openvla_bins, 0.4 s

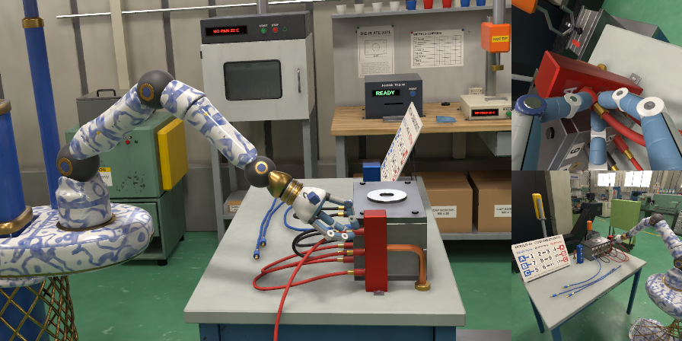R 220 139 1542, 83 54 -9, -48 80 35, 9, tips 0 -14 141, 10 5 143, -9 8 142. Base. Camera 1525, -6 -96 -26

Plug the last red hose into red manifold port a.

128 128 128 128 128 128 0 128 128 128 128 128 128 128 128 128 128 128 128
